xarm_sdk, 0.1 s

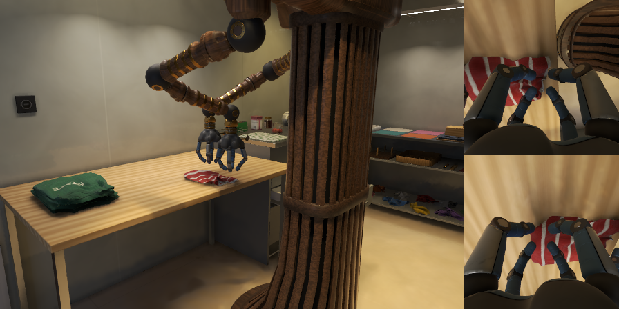R 668 -105 878, 0 0 -100, -64 77 0, 44, tips 0 -33 177, 31 0 176, 0 31 176, -31 0 176. L 462 -64 879, 0 0 -100, -80 -60 0, 40, tips 0 31 176, 29 0 175, 0 -28 175, -28 0 175. Base. Camera -684 1085 1319, 69 -69 -22, -71 -70 0
right.set_servo_cartesian([667.9, -104.8, 878.4, 179.8, 0.1, -140.3])
right.set_gripper_position(192)
right.move_thumb(0.0, -32.6, 176.8)
right.move_index(30.9, 0.1, 176.3)
right.move_middle(0.0, 31.1, 176.4)
right.move_ring(-31.4, 0.2, 176.4)
left.set_servo_cartesian([461.6, -64.5, 879.2, -179.9, 0.2, -52.8])
left.set_gripper_position(174)
left.move_thumb(0.0, 31.5, 176.4)
left.move_index(28.8, 0.1, 175.3)
left.move_middle(-0.1, -28.1, 175.3)
left.move_ring(-28.1, -0.1, 175.4)
base.move(0.0, 0.0, 0.0)

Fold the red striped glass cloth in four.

right.set_servo_cartesian([666.7, -100.9, 862.4, 179.7, 0.1, -139.2])
right.set_gripper_position(230)
right.move_thumb(0.0, -36.7, 179.2)
right.move_index(36.4, 0.1, 179.2)
right.move_middle(0.0, 36.4, 179.3)
right.move_ring(-36.5, 0.3, 179.4)
left.set_servo_cartesian([461.8, -70.0, 863.5, -179.9, 0.3, -50.3])
left.set_gripper_position(224)
left.move_thumb(0.0, 36.4, 179.2)
left.move_index(35.0, 0.2, 178.3)
left.move_middle(-0.1, -36.1, 178.3)
left.move_ring(-36.1, 0.0, 178.4)
